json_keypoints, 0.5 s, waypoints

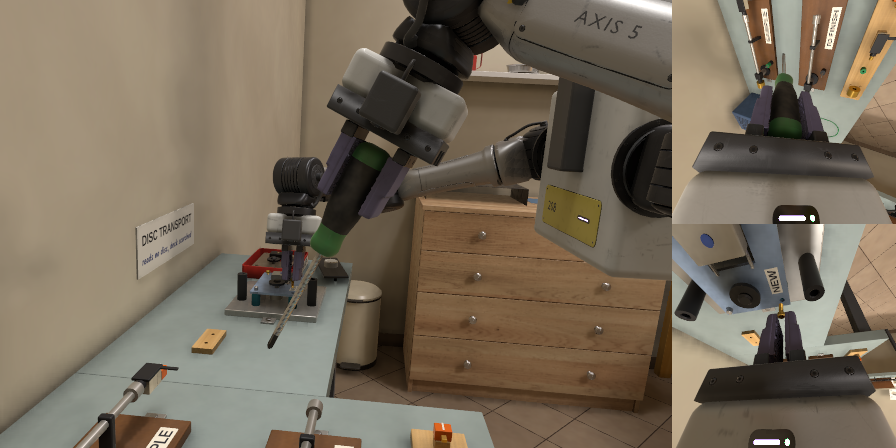R 547 -27 80, 1 26 -97, -100 6 0, 7. L 453 415 293, 42 -3 -91, -87 29 -41, 29. Base. Camera 461 836 350, 1 -98 -20, -100 -3 5
{"right": {"points": [545.6, -57.4, 195.8, 560.7, -27.4, 79.8, 533.4, -25.8, 79.9]}, "left": {"points": [402.7, 418.2, 402.0, 431.9, 422.2, 283.1, 474.4, 408.0, 303.2]}, "base": [0.0, 0.0, 0.000]}

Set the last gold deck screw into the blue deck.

{"right": {"points": [544.4, -54.3, 189.2, 556.1, -24.1, 73.2, 535.8, -22.9, 73.2]}, "left": {"points": [402.6, 418.0, 402.1, 444.4, 417.8, 289.2, 462.0, 411.9, 297.5]}, "base": [0.0, 0.1, 0.000]}
